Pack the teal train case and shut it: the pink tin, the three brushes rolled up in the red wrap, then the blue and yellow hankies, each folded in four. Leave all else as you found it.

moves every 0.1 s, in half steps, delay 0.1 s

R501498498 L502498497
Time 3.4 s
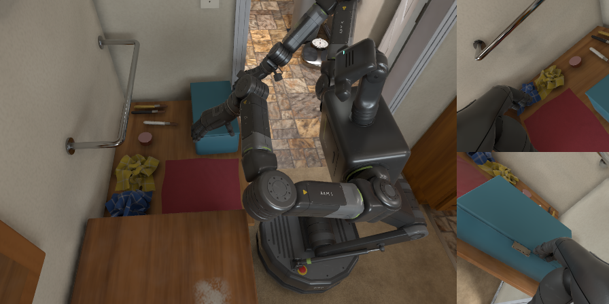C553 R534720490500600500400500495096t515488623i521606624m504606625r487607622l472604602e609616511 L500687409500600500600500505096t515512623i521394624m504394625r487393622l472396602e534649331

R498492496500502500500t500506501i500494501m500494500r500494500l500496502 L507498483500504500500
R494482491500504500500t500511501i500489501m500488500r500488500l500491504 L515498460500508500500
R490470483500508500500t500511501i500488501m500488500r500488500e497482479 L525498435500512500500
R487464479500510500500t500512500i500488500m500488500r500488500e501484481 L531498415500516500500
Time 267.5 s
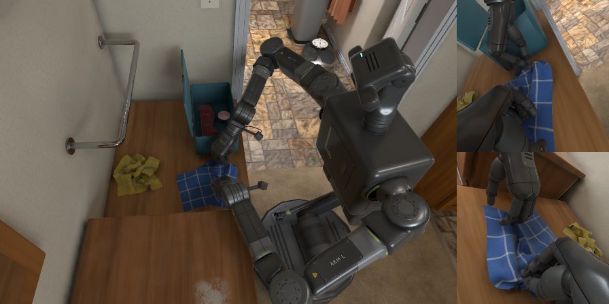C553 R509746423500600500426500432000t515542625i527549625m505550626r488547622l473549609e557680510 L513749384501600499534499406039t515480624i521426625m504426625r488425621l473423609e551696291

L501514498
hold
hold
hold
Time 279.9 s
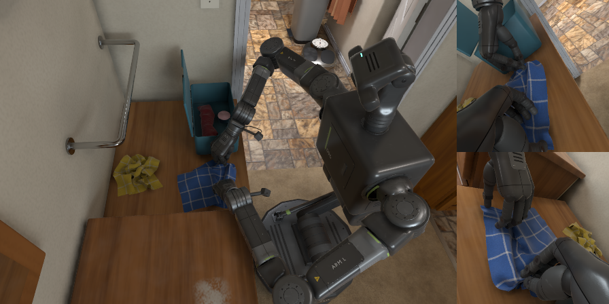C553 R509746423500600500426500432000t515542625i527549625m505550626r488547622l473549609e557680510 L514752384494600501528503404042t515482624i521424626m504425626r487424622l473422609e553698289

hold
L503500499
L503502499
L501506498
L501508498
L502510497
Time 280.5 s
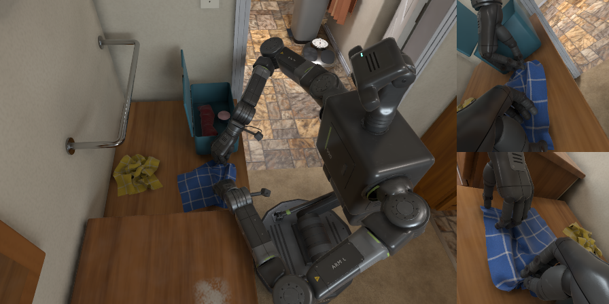C553 R509746423500600500426500432000t515542625i527549625m505550626r488547622l473549609e557680510 L513752384494600501528503404042t515482624i521424626m504425626r487424622l473422609e554698289

L503514495
L503518495
L504520493
L506522492
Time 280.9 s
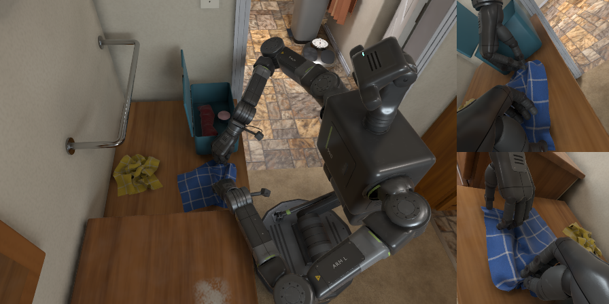C553 R509746423500600500426500432000t515542625i527549625m505550626r488547622l473549609e557680510 L513752385492600502527504404042t515482624i521424626m504425626r487424622l473422609e554699290

L506522492
hold
hold
hold
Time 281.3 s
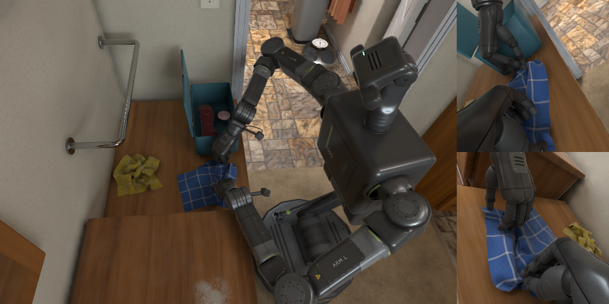C553 R510746423500600499426500432000t515542625i527549625m505550626r488547622l473549609e557680510 L513753386492600502527504404042t515482624i521424626m504425626r487424622l473422609e554699290

L503518495
L499514504
L498510511t503502501
L498508513
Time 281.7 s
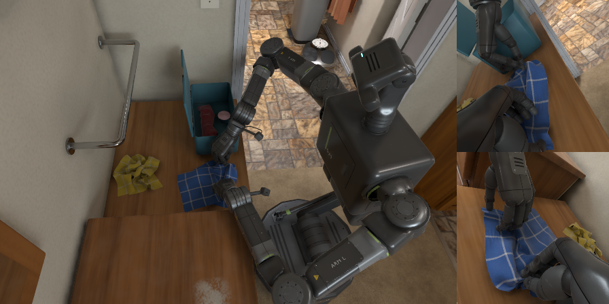C553 R509746422500600500426500432000t515542625i527549625m505550626r488547622l473549609e556680510 L513753385494600501528502404041t514481624i521425626m504425626r487424622l473422609e553699291

L498506513
L499506512
L500506507i500502500m500501500r500504500l500504500
L501504506t501490499i500504499m500502499r500506500l500507500
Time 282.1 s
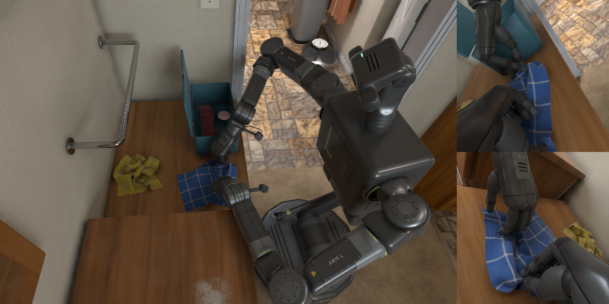C553 R509746423500600500426500432000t515542625i527549625m505550626r488547622l473549609e557680510 L512753388494600500528502404047t515487624i521425626m504425626r487424622l473422609e551699293

Lt501486498i500506499m500503499l500506500
L503506502i500505499m500503499r500504500l500504500
Lt500494500r500503500l500502500
Lt500499500i500501500m500502500r500503500l500503500
